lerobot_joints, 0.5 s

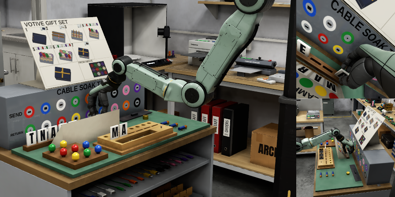R joints -1 23 86 -6 -73 11, 733 7 76, 0 0 -100, 99 -17 -1, 20, tips 19 36 149, 31 76 150, 8 76 149, -13 49 80. Torso joints 727. Base. Camera -462 1568 627, 51 -83 -24, -85 -52 1
{"j1.pos": -0.8, "j2.pos": 23.2, "j3.pos": 85.7, "j4.pos": -6.5, "j5.pos": -72.7, "j6.pos": 10.6, "grip.pos": 17, "thumb_x.pos": 19.4, "thumb_y.pos": 36.5, "thumb_z.pos": 148.9, "index_x.pos": 30.8, "index_y.pos": 75.6, "index_z.pos": 149.9, "middle_x.pos": 8.2, "middle_y.pos": 75.9, "middle_z.pos": 149.5, "ring_x.pos": -13.3, "ring_y.pos": 48.6, "ring_z.pos": 79.6, "t1.pos": 726.8, "forward.pos": 0.0, "left.pos": 0.0, "turn_left.pos": 0.0}

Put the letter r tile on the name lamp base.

{"j1.pos": -0.9, "j2.pos": 23.1, "j3.pos": 85.8, "j4.pos": -6.5, "j5.pos": -72.7, "j6.pos": 10.6, "grip.pos": 9, "thumb_x.pos": 19.4, "thumb_y.pos": 42.5, "thumb_z.pos": 148.9, "index_x.pos": 30.8, "index_y.pos": 70.6, "index_z.pos": 149.9, "middle_x.pos": 8.2, "middle_y.pos": 71.9, "middle_z.pos": 149.5, "ring_x.pos": -13.3, "ring_y.pos": 48.2, "ring_z.pos": 79.2, "t1.pos": 726.8, "forward.pos": -0.1, "left.pos": 0.0, "turn_left.pos": 0.0}
